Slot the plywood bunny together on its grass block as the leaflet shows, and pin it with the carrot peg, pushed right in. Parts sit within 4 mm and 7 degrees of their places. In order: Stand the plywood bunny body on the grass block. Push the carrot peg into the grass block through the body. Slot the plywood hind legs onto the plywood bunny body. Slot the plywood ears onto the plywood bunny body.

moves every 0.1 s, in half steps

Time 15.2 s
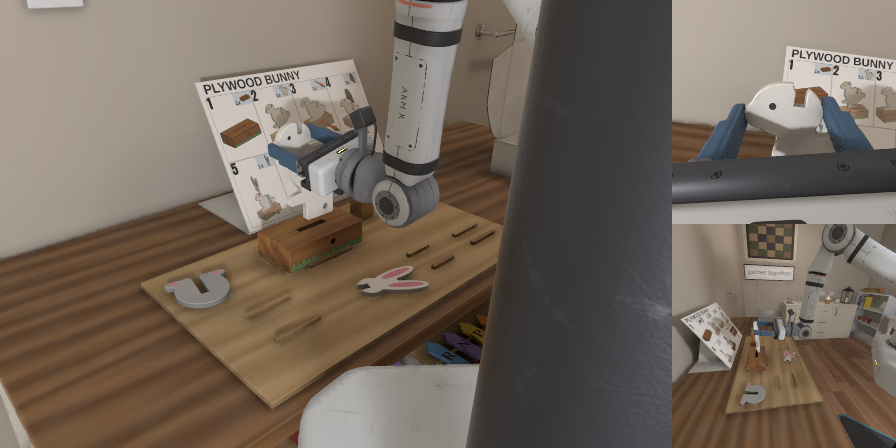C526 R484560452430489571571478567068e531475389

R483524497
R499514498
hold
hold
hold
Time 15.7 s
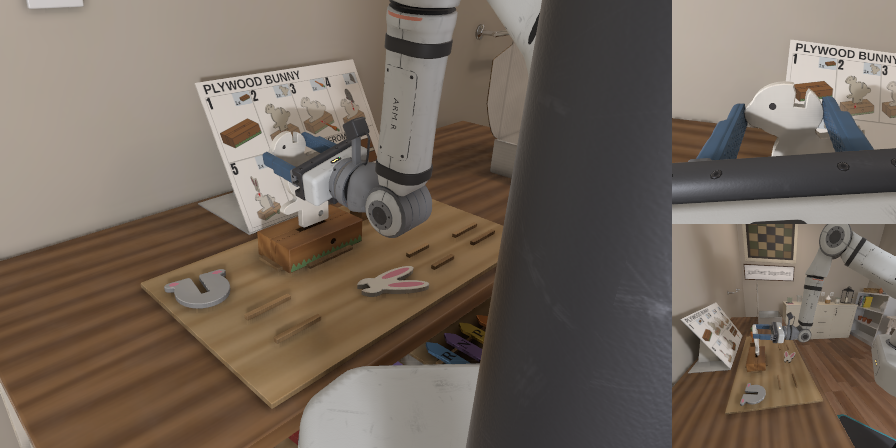C526 R484562452430489571571478567068e529478390

hold
hold
R497502499504500502500
R497506499506500506500
R496510501506500506500
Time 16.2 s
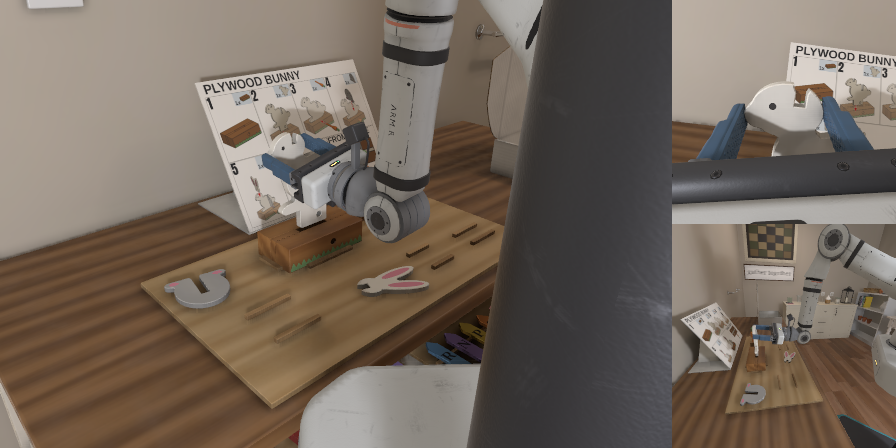C526 R483563452430486570572478566068e529480391

R497510499
R500510500
R502510499
R502512499
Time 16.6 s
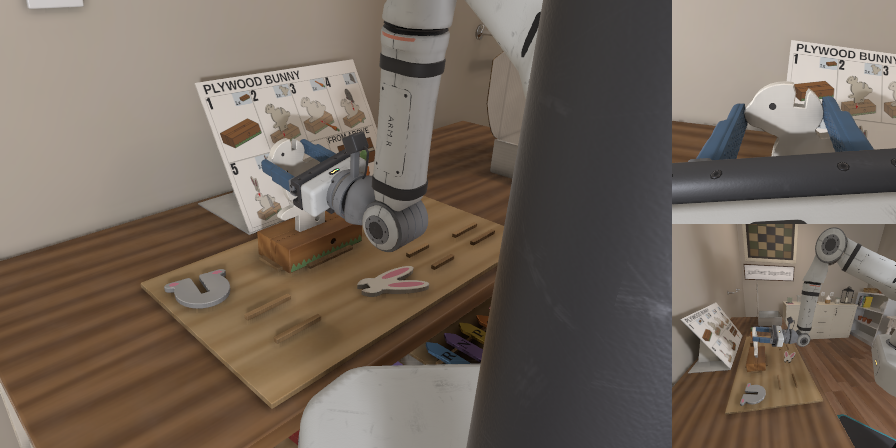C526 R483565452431484570572478566068e528483393

R500512500
R500512500
R500510500
R502510499
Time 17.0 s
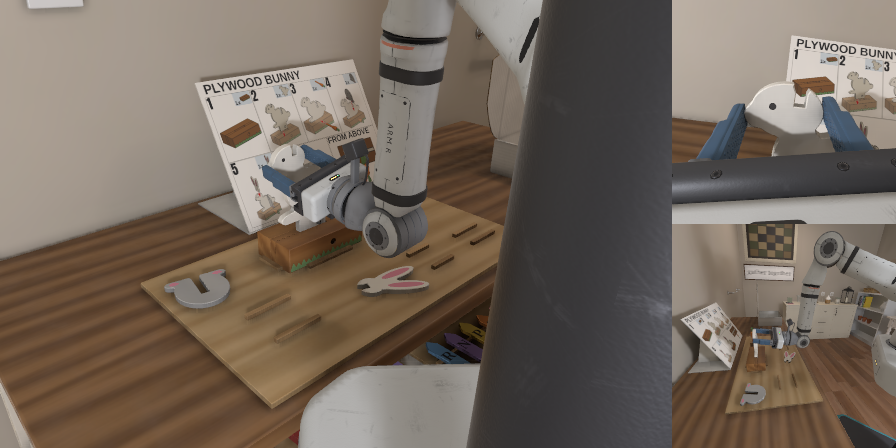C526 R483568452431485570572478566068e528485394

R500512500
R500512500
R500510500
R500510500
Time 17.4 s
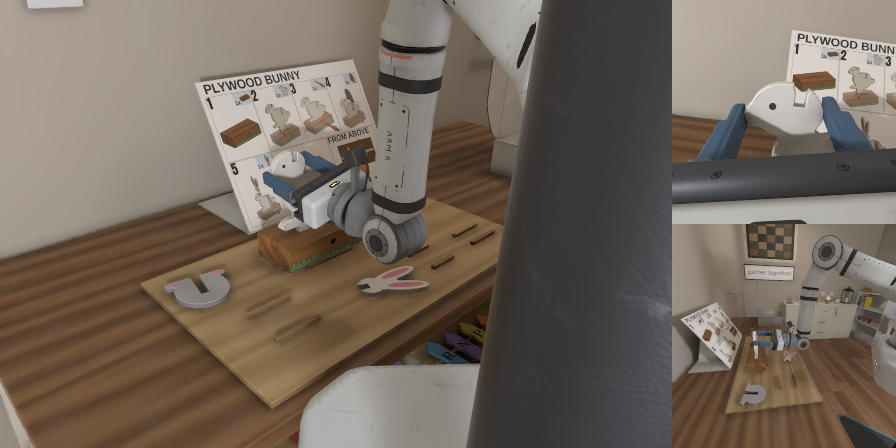C526 R483570452431485570572478566068e528488395

R500510500
R502512499
R502510499
R500510500
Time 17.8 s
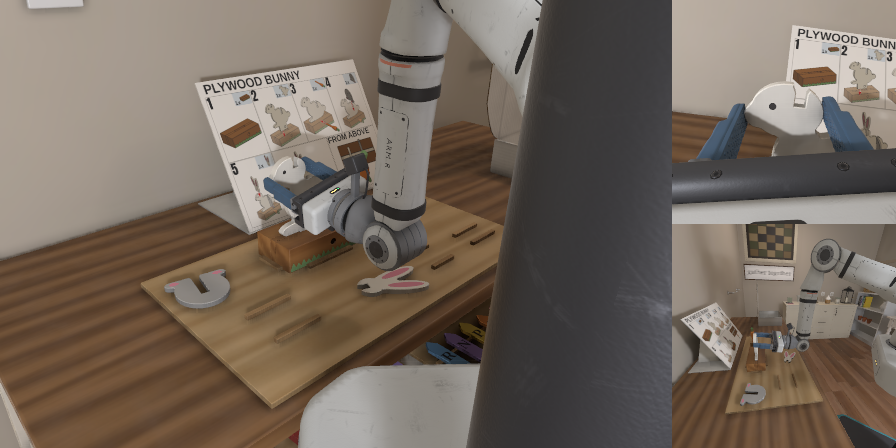C526 R483573452431484570572478566068e527490396

R500504500
R500498500500500500500
hold
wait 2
R499498498500500500515
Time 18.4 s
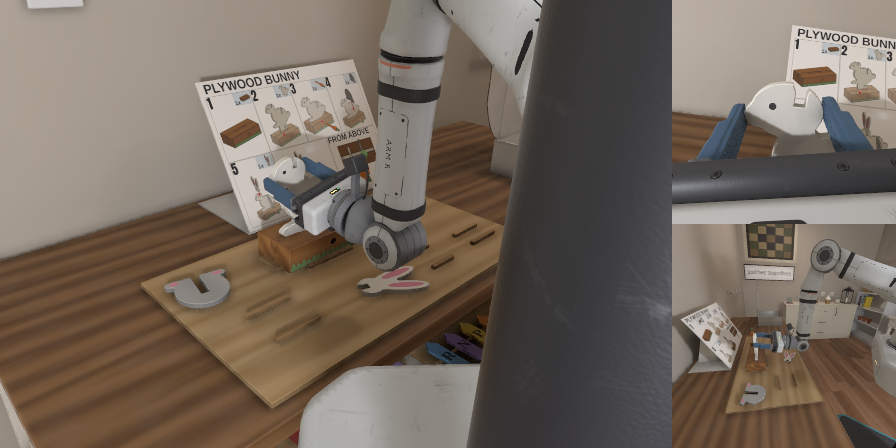C526 R483573452431484570572478566068e527491396

hold
hold
hold
hold
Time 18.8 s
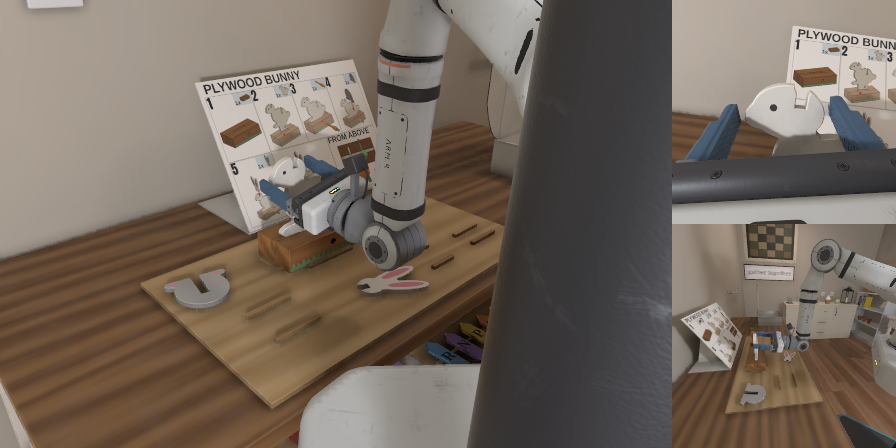C526 R483573452431484570572478566084e527490396

hold
R502500499
R509496492
R520492484
R545488484495500496500
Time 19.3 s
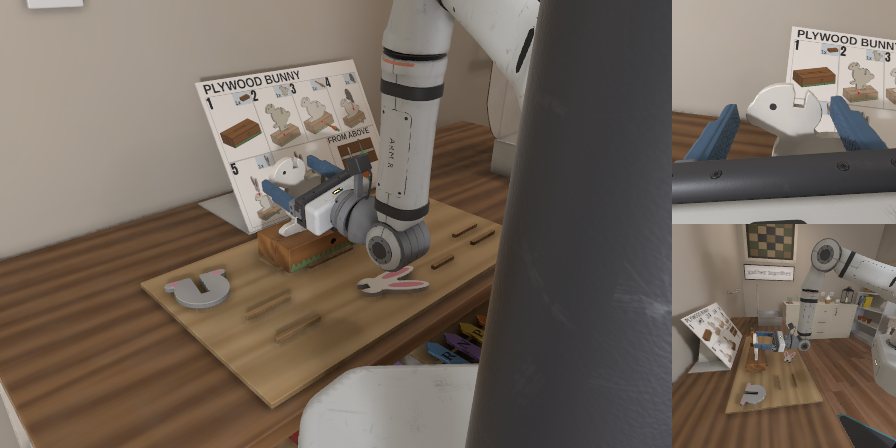C526 R485572450431484570572478566083e529489396

R565486493487498492460
R575494522479496487500
R572506550474494483500
R566516569471494481500
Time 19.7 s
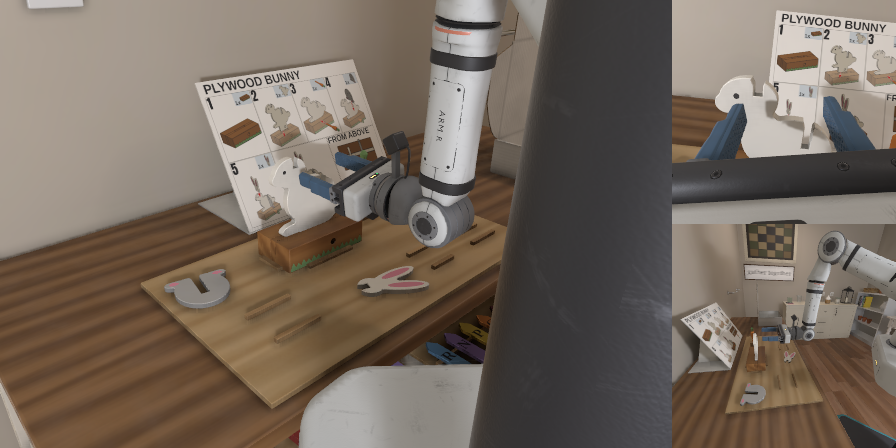C526 R499571454428499570569482570066e543481394

R563520576468496481500
R561520577468496481500
R561518577469496480500
R561520577468496478500
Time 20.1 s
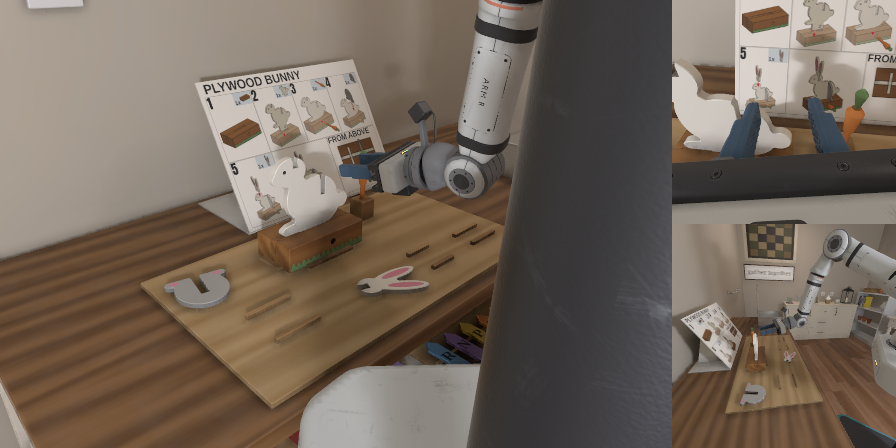C526 R512576469427524564564490576043e554477393

R558520576469496480500
R547522574471496481500
R534526569474496483500
R512522550485498488500
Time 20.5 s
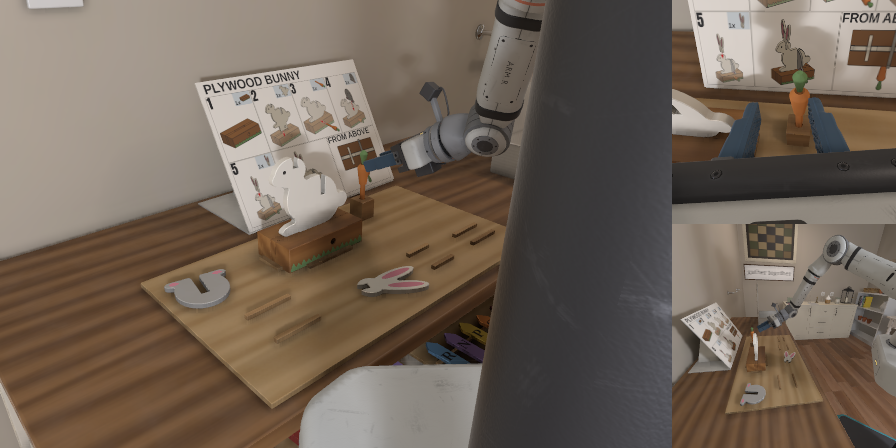C526 R523580485430546554560498580043e559481395

R496518529
R489508512
hold
hold
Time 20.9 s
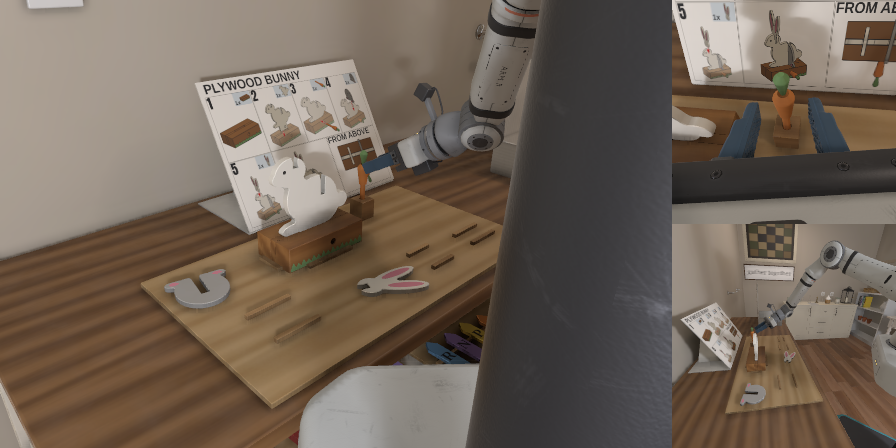C526 R522583489431549553560499580043e558484397

hold
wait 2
R497502502497500499500
R492506506
R483514511
